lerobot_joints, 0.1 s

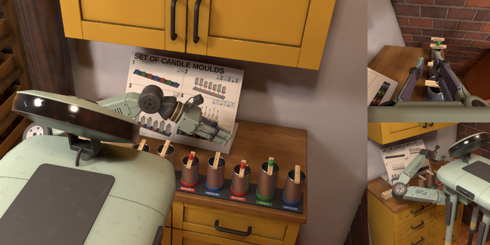R joints -59 97 57 129 53 46 8, 559 -251 199, 8 -90 -43, -99 -10 2, 22. Torso joints 612. Camera -478 -339 1017, 78 16 -60, 22 -97 3
{"j1.pos": -58.7, "j2.pos": 97.3, "j3.pos": 56.9, "j4.pos": 128.8, "j5.pos": 52.6, "j6.pos": 46.0, "j7.pos": 8.3, "grip.pos": 18, "t1.pos": 612.2}

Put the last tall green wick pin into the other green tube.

{"j1.pos": -64.5, "j2.pos": 93.8, "j3.pos": 54.1, "j4.pos": 127.9, "j5.pos": 49.4, "j6.pos": 53.7, "j7.pos": 12.2, "grip.pos": 18, "t1.pos": 612.2}
